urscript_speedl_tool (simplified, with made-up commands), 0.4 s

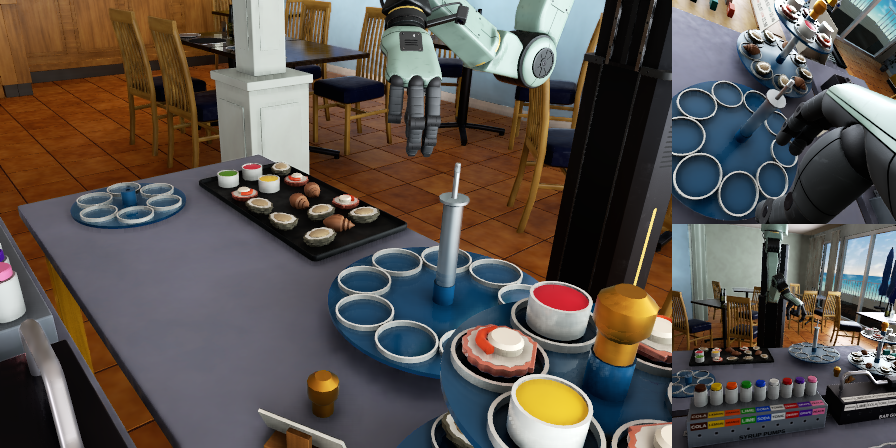R 129 257 874, -1 100 0, 1 0 -100, 66, tips 19 14 149, 31 99 150, 8 99 150, -13 49 80. Base. Camera 517, 1 43 90, 100 -1 0

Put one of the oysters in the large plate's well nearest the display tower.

speedl(in_tool([-0.047, -0.189, 0.134, -0.01, 0.00, -0.27]), a=5)
rq_move(108)
set_thumb([0.000, 0.000, 0.000])
set_index([0.000, 0.000, 0.000])
set_middle([0.000, 0.000, 0.000])
set_ring([0.000, 0.000, 0.000])
set_base([0.000, 0.000, 0.000])
